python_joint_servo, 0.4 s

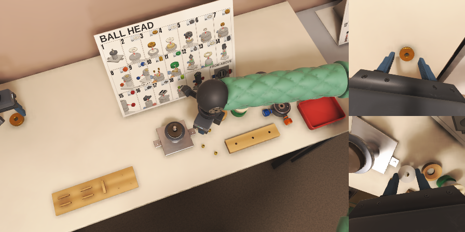R joints 95 42 -90 126 95 -90 35, 595 -86 43, 0 0 -100, 74 -67 0, 44. L joints 103 66 -102 95 95 -89 33, 785 519 47, 0 0 -100, -8 100 0, 63. Torso joints 463. Camera 295 99 950, 36 -10 -93, -26 -97 0
right.servo_j([1.662, 0.739, -1.577, 2.197, 1.650, -1.574, 0.619])
right.gripper.move(0.044)
left.servo_j([1.803, 1.151, -1.782, 1.657, 1.656, -1.555, 0.576])
left.gripper.move(0.063)
torso.move(0.463)

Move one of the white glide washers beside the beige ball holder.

right.servo_j([1.692, 0.729, -1.567, 2.138, 1.686, -1.592, 0.806])
right.gripper.move(0.041)
left.servo_j([1.801, 1.151, -1.782, 1.657, 1.655, -1.553, 0.577])
torso.move(0.464)
